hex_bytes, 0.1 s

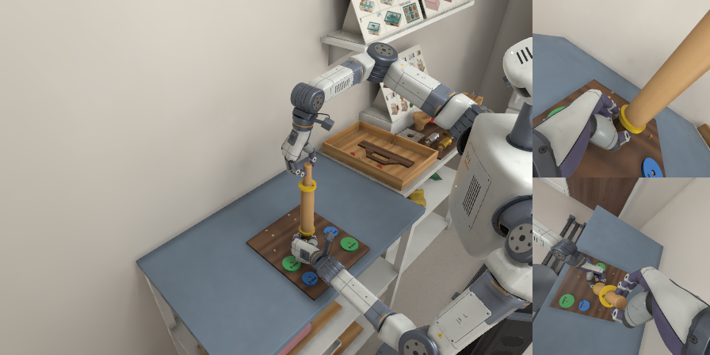R 89 648 876, 38 90 21, -78 44 -44, 24, tips 15 27 124, 24 66 125, 6 67 126, -10 43 56, -22 42 50. L 89 941 869, 21 38 90, 97 0 -23, 11, tips 15 -27 124, 15 -61 125, 7 -45 63, -10 -42 56, -22 -41 51. Base. Camera 1009, -3 61 79, 100 5 0

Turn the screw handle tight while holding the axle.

8008008007FB945A89E73800800800800800800800800800800800800800800800800800800800800800FFF800800800800800800800800800800800800800800800800800800
